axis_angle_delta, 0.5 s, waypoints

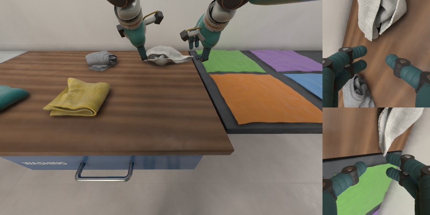R 650 -133 881, 70 0 -71, 68 30 67, 27, tips 0 -23 145, 12 22 146, -12 22 146. L 643 75 890, 72 1 -70, -66 -32 -68, 26, tips 0 22 145, 12 -21 146, -12 -21 146. Base. Head 0 45. Camera 189 0 1034, 71 0 -71, 0 -100 0

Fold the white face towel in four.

right position: 7.4 1.1 -4.2; rotation: 0.69 -0.34 -0.64 5.6; gripper: 2.3; thumb: 0.0 0.2 0.0; index: 0.0 -0.2 0.0; middle: 0.0 -0.2 0.0
left position: 6.2 -1.8 -2.6; rotation: -0.49 -0.76 0.43 5.9; gripper: 2.5; thumb: 0.0 -0.2 0.0; index: 0.0 0.1 0.0; middle: 0.0 0.1 0.0
base: 0.0 0.0 0.0
